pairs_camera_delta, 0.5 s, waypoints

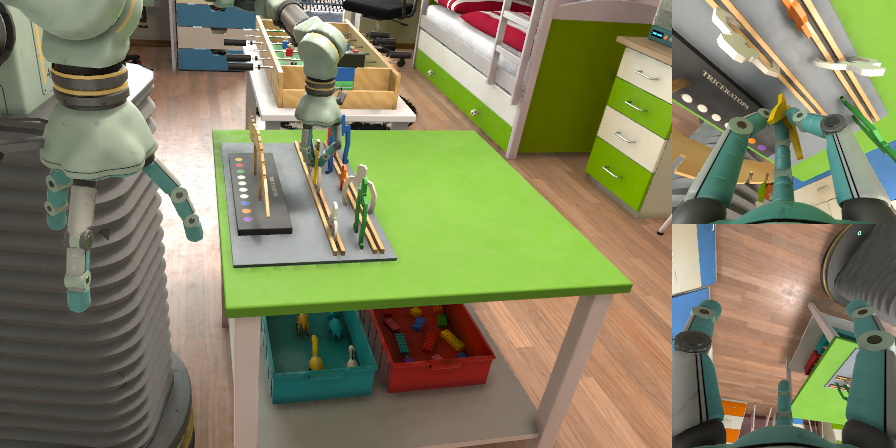R -220 21 584, -9 86 51, 2 -51 86, 142, tips 0 -82 147, 71 41 147, -71 41 147. L -44 -136 1267, -8 86 51, 100 7 2, 0, tips 0 10 146, 5 -5 146, -5 -5 145. Base. Camera 650, 9 -86 -51

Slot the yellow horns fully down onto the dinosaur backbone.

R: position x=+0 y=+0 z=+0 rotation rx=-0.1 ry=+0.0 rz=+0.0 | L: position x=-57 y=-97 z=+30 rotation rx=-3.1 ry=+29.9 rz=+17.9 grip=+41 thumb thumb_x=+0 thumb_y=-31 thumb_z=-22 index index_x=-33 index_y=+22 index_z=-36 middle middle_x=+33 middle_y=+22 middle_z=-35 | base forward=+0 left=+0 turn_left=+0.0
